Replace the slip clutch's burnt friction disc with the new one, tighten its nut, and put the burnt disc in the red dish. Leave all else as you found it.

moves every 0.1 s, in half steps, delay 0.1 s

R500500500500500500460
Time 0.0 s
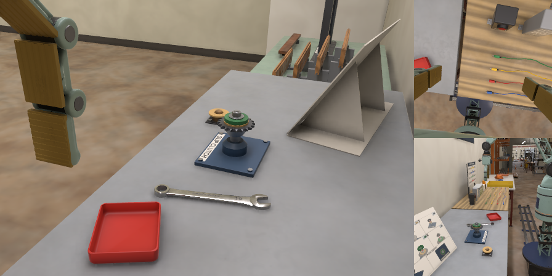C528 R462541291500600500467500406176e385371320

R503500508500500500460
R505502523500498500460
R513502548500498500460
R522504571500496500460
R528504590500496500460
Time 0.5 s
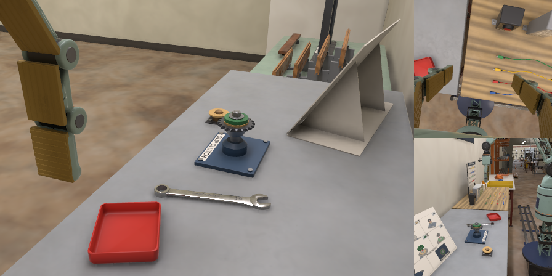C528 R464541298500600500468500405130e386371323

R529504600500496500460
R528504604502494500460
R530504604502494498460
R532506602502496498460
R530504604504496498471
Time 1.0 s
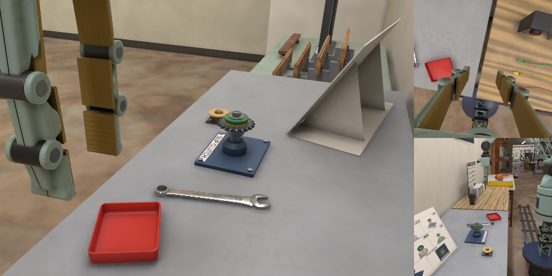C528 R472542325500600498472498404058e391372336

R530504604504494498500
R530504602504494498500
R530504604504494498500
R530504604
R530504604504496498500
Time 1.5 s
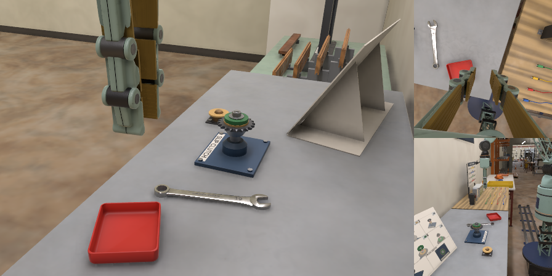C528 R479544352500600498477498403036e396375350

R530506602504494498500
R532510602504494498500
R530516602504494500500
R531526600
R529538596504496498500
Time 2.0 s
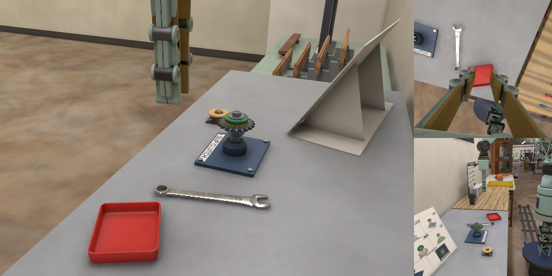C528 R488547382499600498482498402036e404382367

R528552588504496498500
R525564579504496498500
R520580567504496496500
R516590556504496496500
R511598542
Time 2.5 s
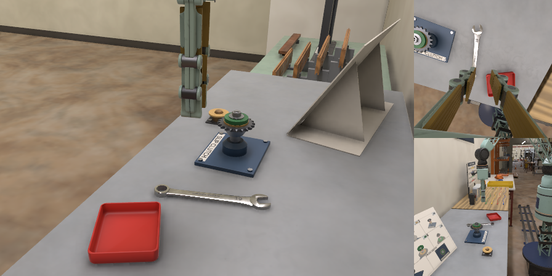C528 R493563401499600498485498401036e414392378

R511602527
R506606517
R503606508
R502604500
R500600496
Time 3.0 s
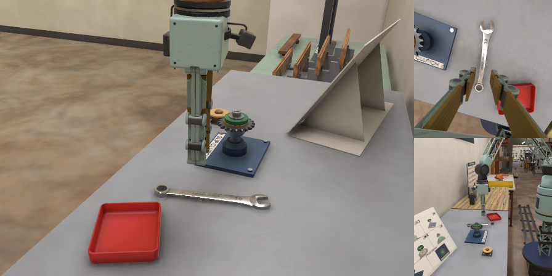C528 R495590407499600499486499401036e428408386

R500580496
R500556498
R500528498
hold
hold
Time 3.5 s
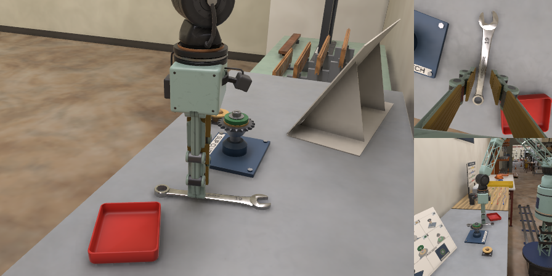C528 R495606407500600500486500401036e437420389

R500500500
hold
hold
R508502501
R514506502
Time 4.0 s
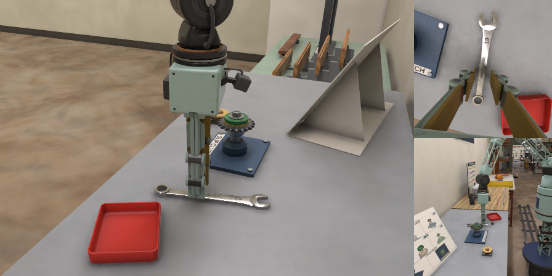C528 R495606407500600500486500401036e437420389

R516514500
R514520500
R510520501
R502516500
R498508500
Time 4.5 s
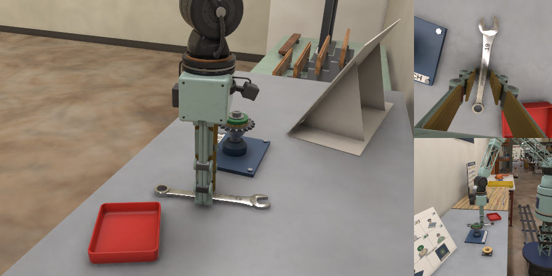C528 R498610407500600500486500401036e440424389

hold
hold
R500500500500500500490
R500500500500500500464
hold
hold
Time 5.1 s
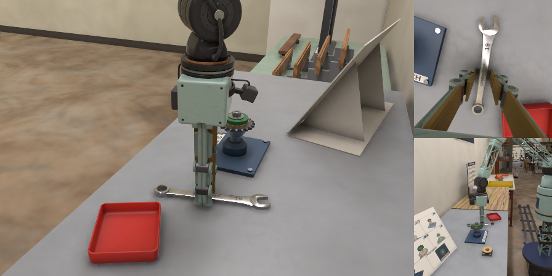C528 R498611407500600500486500401029e440425389

hold
hold
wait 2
R500490500
R500474502
R499448510500502500500
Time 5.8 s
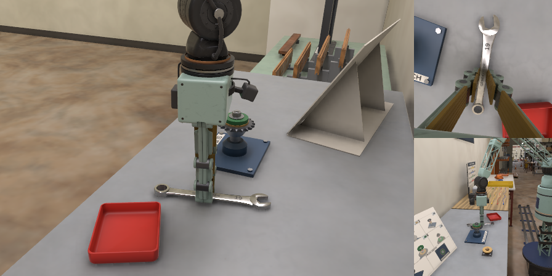C528 R498610407500600500486500401019e440424389

R496428520500504500500
R491422543500510500500
R484430567500514502500
R480444584498518502500
R479454592500520502500
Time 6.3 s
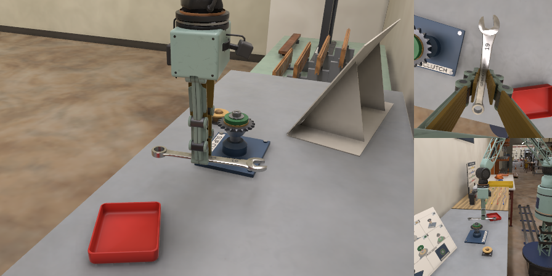C528 R495591420500600500475500403019e428412395

R479460596502520500500
R480460598502520500500
R478458598502520500500
R479460596502520500500
R479460594502520500500
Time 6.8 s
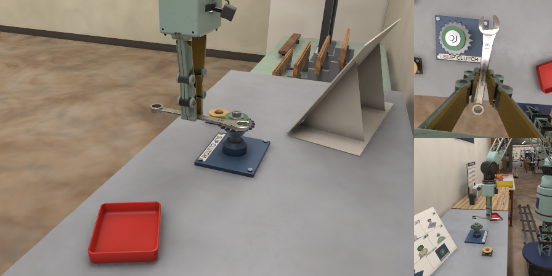C528 R490581443501600499459499409019e421409406

R477462594502520500500
R477468594502520500500
R480480588502518500500
R486508569504514500500
R490534547504510500500
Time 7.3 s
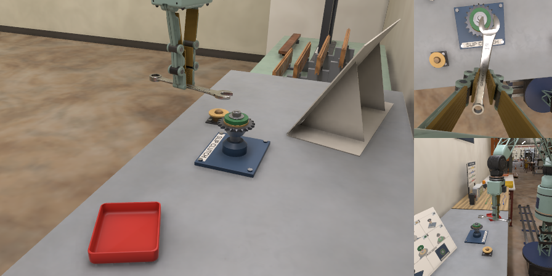C528 R484573467500600498443499418019e413408418

R495544524
R499534508
R500518500
hold
hold
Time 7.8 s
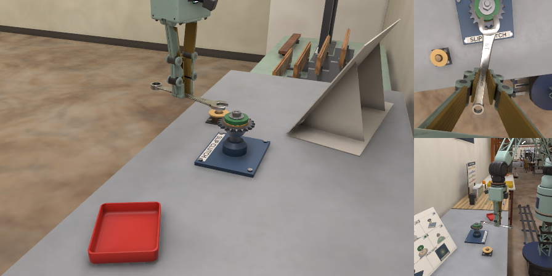C528 R483582472500600500440500420019e415414424

hold
R500500500
R502504498
R505510495
R511514491500498500500
R520512488
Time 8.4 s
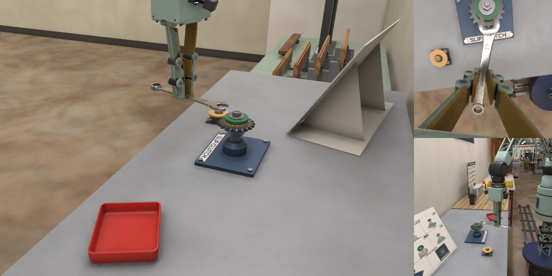C528 R483583471500600500440500420019e415414423

R521508488500498500500
R521504490
R519500492
R521498492
R517498494
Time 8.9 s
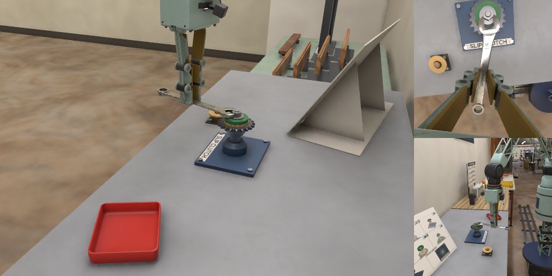C528 R489585469499600500441500419019e419417422

R515498494
R507500491500494498500
R498498486500486498500
R488498479498476498500
R485498470498468500500
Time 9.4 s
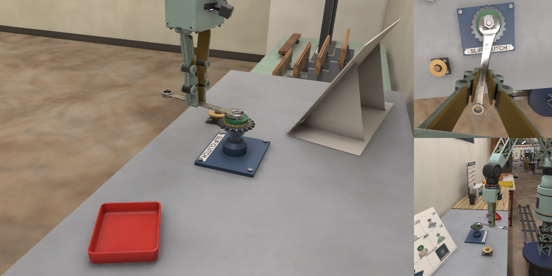C528 R491585466501600501447501415019e420416420

R484498464496462502500
R486498462496462502500
R490498463496464502500
R492498463496464502500
R496500463496464502500
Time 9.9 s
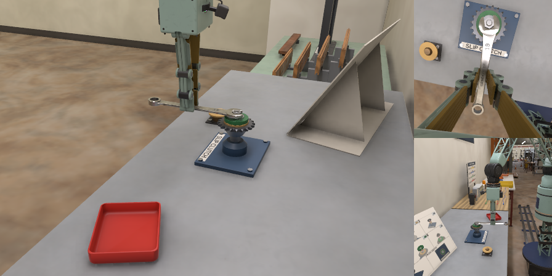C528 R488584458501600502475502403019e419412415

R498500464496464500500
R500500466496468500500
R501498470496472500500
R502500480496480500500
R501500492496492500500
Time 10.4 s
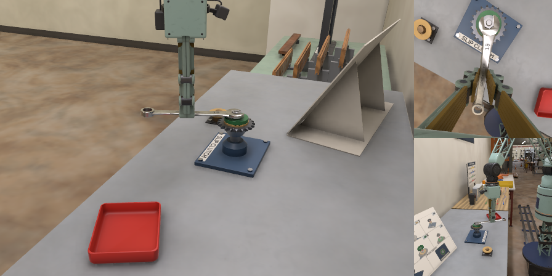C528 R487584449500600502507502400019e420410410

hold
hold
R500498502500502500500
R498498504502504500500
R490500501
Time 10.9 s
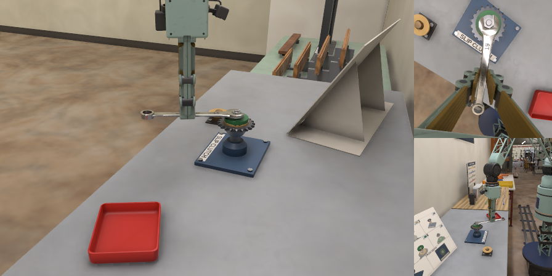C528 R487584448501600500510500400019e420410411

R482500496500502500500
R475498491
R471496489
R471494489500500502500
R475490491
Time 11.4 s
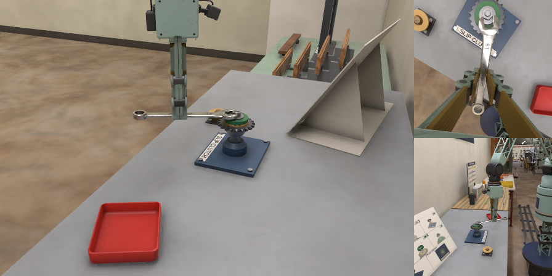C528 R482584447501600500508500400019e417407410

R487480494
R496470496
R503454490500502502500
R510450481500504500500
R518466466500506500500
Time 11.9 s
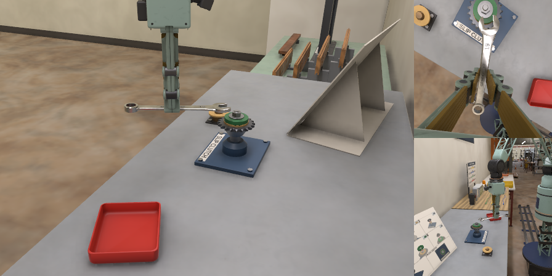C528 R479578445500600500508500400019e414402408

R526498451500508500500
R531534439500510502500
R532554433500512500500
R536566432498512498500
R534566432498512498500
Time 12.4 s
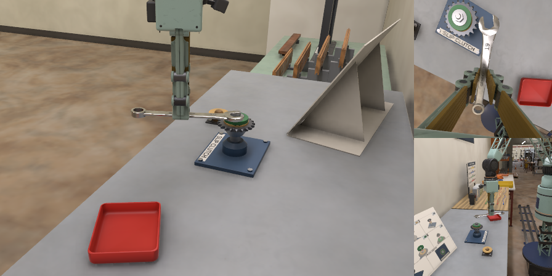C528 R486580431499600501500501400019e419404400

R534566432498512498500
R532566431498510498500
R534564433498510496500
R532564437498510496500
R521558454498508498500
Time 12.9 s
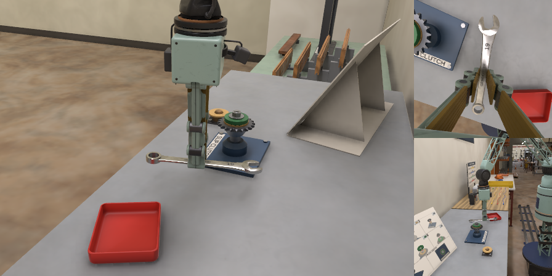C528 R496600412499600500488500401019e436418390

R511552475
R505540491498502496500
R502526498498500496517
R498512500
hold
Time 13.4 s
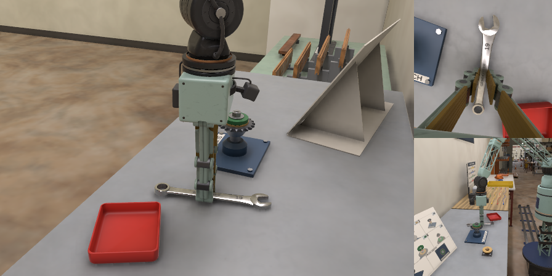C528 R498610407500600500485500401019e440425389

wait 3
R500500500
hold
hold
R500486500
R500470502500502500500
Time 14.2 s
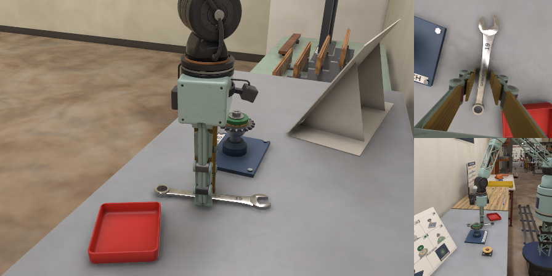C528 R498611407500600500485500401036e440425389

R503442508500508500500
R508422517500518500500
R514408536500536500500
R520412553500552502500
R527430566500564502500
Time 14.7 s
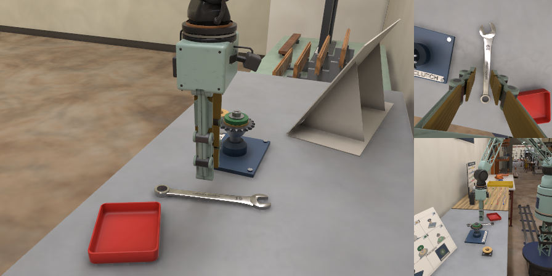C528 R500592412501600500466500406036e431413390

R530446572500572502500
R528456574502574502500
R530462574502574500500
R530462574502574500500
R528462574500574500500
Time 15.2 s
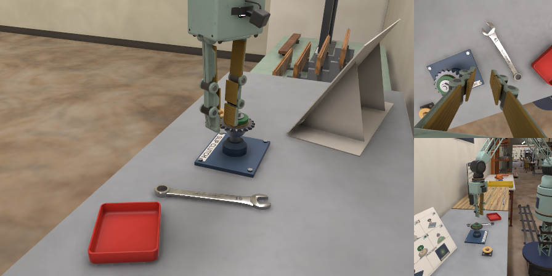C528 R507579429500600500419500441036e428413397

R530466574500574498500
R530472574502574498500
R525496563502562498500
R520526549502548498500
R510542531502528498500
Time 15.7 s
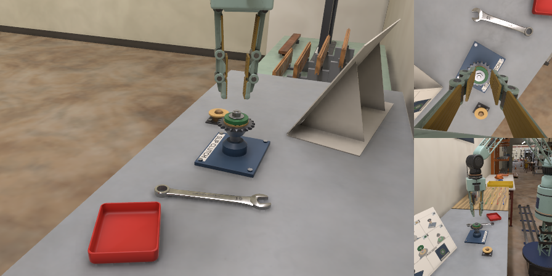C528 R514572447499600499400499503036e428418407

R507542513502512498500
R504528502
R500512500502500498500
hold
hold
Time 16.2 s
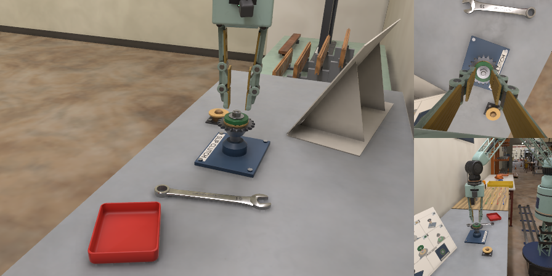C528 R515580452500600500401500517036e431424410

R500510500
R500520500
R500526500
R500522500500498500500
R500512500
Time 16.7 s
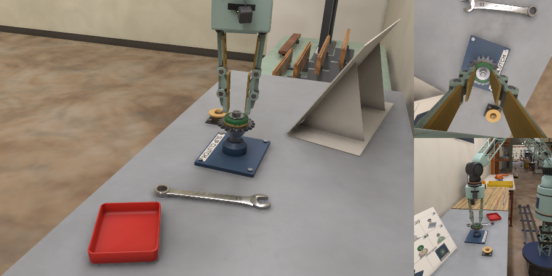C528 R515583452500600500401500516036e432426410

R500504500
hold
R500500500500500500474
hold
hold
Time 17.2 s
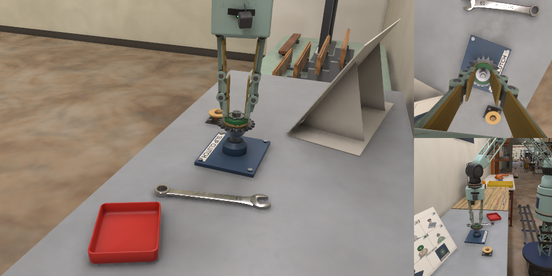C528 R515585452500600500401500516035e433427411

hold
hold
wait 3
R500500500500466498500
R500500500500432498500
R500500500500420500500
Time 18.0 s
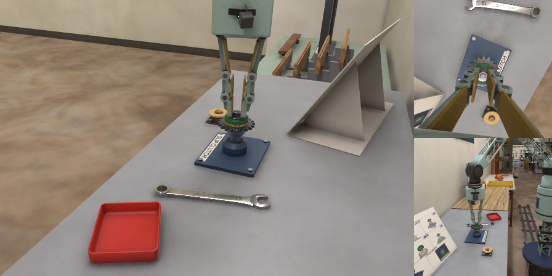C528 R515585452500600500400500506018e433427411

R500500500500420502500
R500500500500418500500
R500500500500420500500
R500500500498420500500
R500500500500418500500
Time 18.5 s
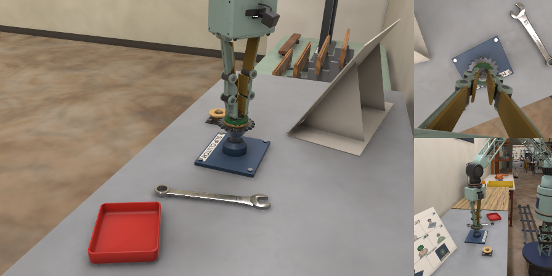C528 R515585452500600500423500436018e433426410

R500500500500418500500
R500500500500420500500
R500500500500418500500
R500500500500418500500
R500500500500418500500
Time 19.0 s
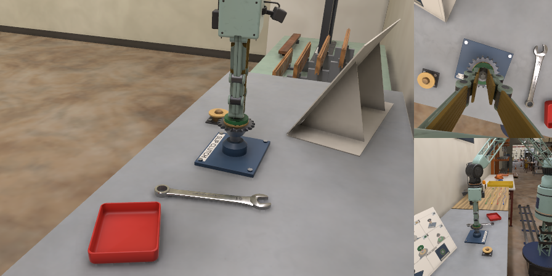C528 R515585452500600500496500400018e433427410

R500500500500420498500
R500500500500420498500
R500500500500418500500
R500500500498420502500
R500500500498420500500
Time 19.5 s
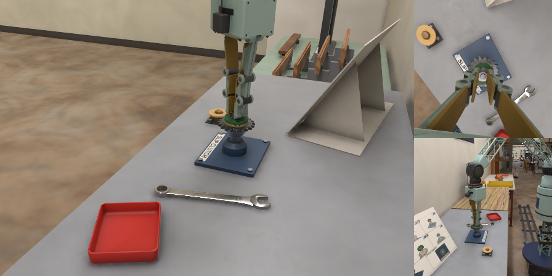C528 R515585452500600501560500420018e433426410

R500500500500418498500
R500500500502418498500
R500500500500420500500
R500500500498420500500
R500500500498418500500
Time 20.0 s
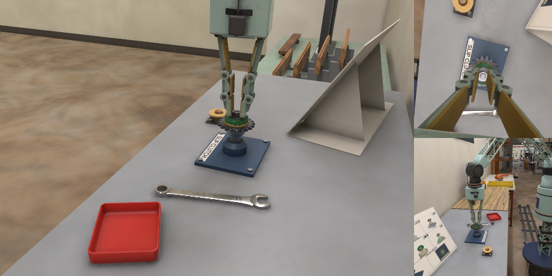C528 R515585452500600501598500483018e433426410

R500500500500418500500
R500500500500420500500
R500500500500420500500
R500500500500418500500
R500500500500418500500
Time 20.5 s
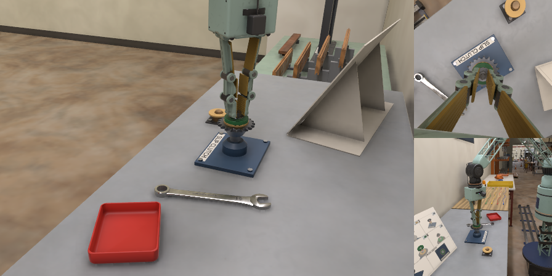C528 R515585452500600500583500555018e433426410

R500500500500420500500
R500500500500420500500
R500500500500420500500
R500500500500424500500
R500500500500432500500
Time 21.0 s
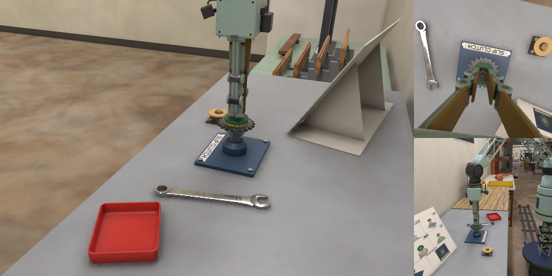C528 R515585452500600500523500597018e433426410

R500500500500452500500
R500500500500478500500
hold
hold
R500500500500502500511
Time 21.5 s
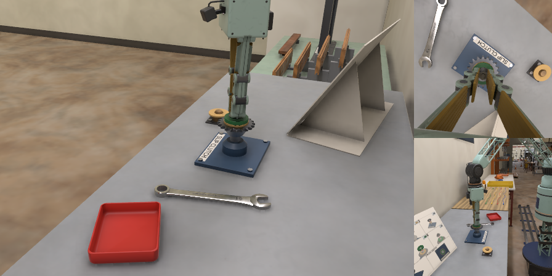C528 R515585452500600500487500599018e433426410

R500500500500508500500
R500500500500536500500
R500500500500566500500
R500500500500580500500
R500500500500580500500
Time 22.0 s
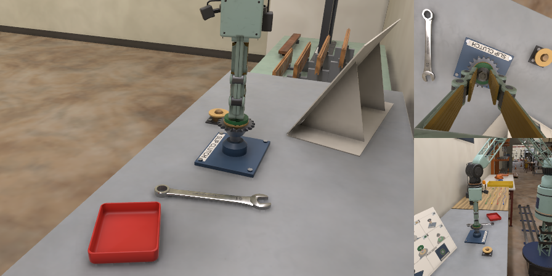C528 R515585452500600500520500598029e433426410

R500500500500580500500
R500500500500580500500
R500500500500580500500
R500500500500580500500
R500498500500580500500
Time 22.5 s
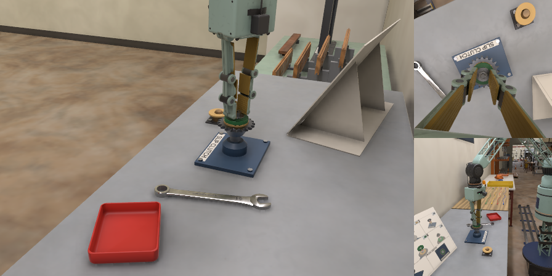C528 R515585452500600500582500558029e433426410

R500498500500580500500
R500500500500580500500
R500502500500580500500
R500500500500580500500
R500500500500580500500
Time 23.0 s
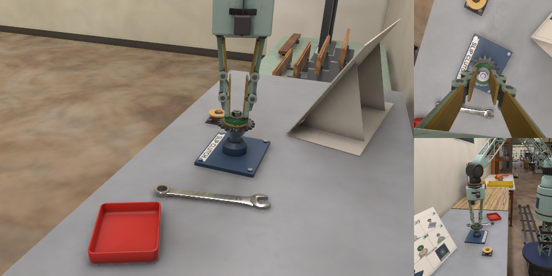C528 R515585452500600500599500487029e433426410

R500500500500580500500
R500500500500582500500
R500498500500582500500
R500500500500580500500
R502500502500580500500
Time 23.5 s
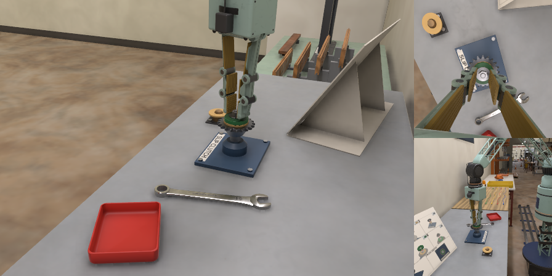C528 R515584452500600500563500422029e433426410

R502500502500580500500
R500500500500580500500
R498502498500580500500
R500500500502580500500
R500500500502580500500
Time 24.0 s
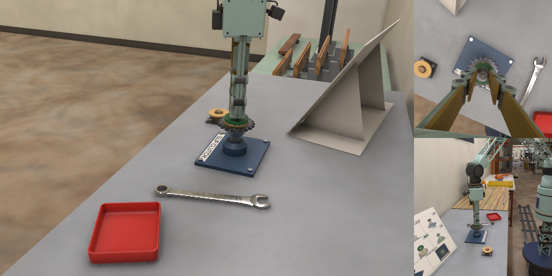C528 R515585452500600500493500400029e433426411

R500500500500580500500
R500500500500580500500
R500500500500580500500
R500500500500580500500
R500500500500580500500
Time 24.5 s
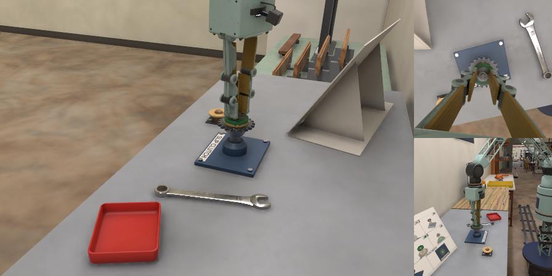C528 R515585452500600500427500432029e433426411

R500500500500580500500
R500500500500582500500
R500500500500580500500
R500500500500578500500
R500500500500572500500
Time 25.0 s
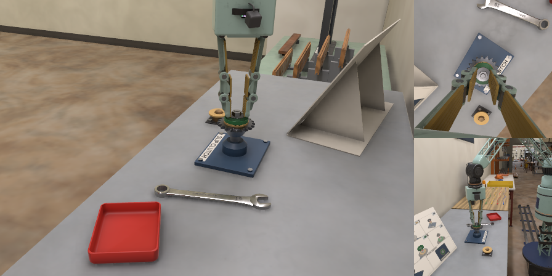C528 R515585452500600500400500500029e433426411

R500500500500562500480
R500500500500538500500
R500500500500510500500
R500500500500468500500
R500500500500434500500
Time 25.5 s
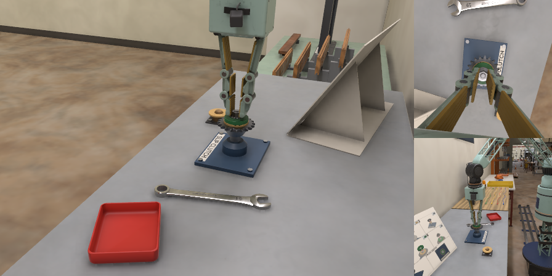C528 R515584452500600500406500534018e433426411

R500500500500418500500
R500500500500414500500
R500500500500416500500
R500500500500416500500
R500500500500416500500
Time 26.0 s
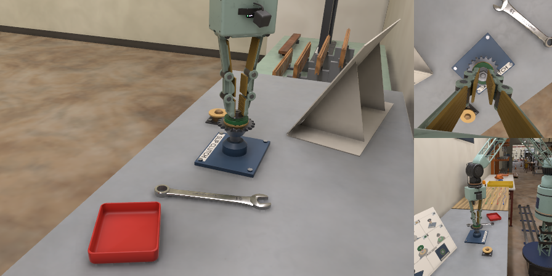C528 R515584452500600500408500460018e433426411

R500500500500416500500
R500500500500416500500
R500500500500416500500
R500500500500416500500
R500500500500418500500
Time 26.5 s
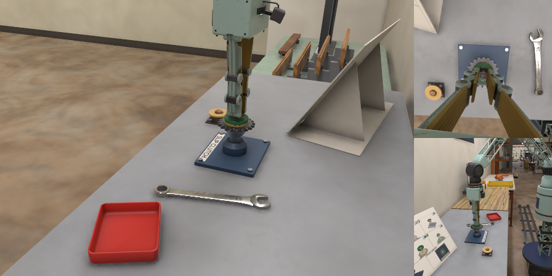C528 R515584452500600500463500407018e433426410

R502500500500416500500
R502500500500416500500
R500500500500416500500
R500500500500418500500
R500500500500416500500
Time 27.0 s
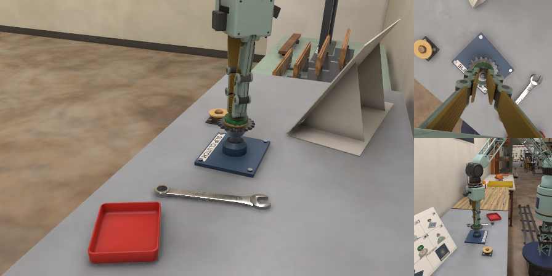C528 R515584452500600500539500408018e433426410

R500500500500416498500
R500500500500416498500
R500500500500416500500
R502500502498416502500
R500500500498416500500
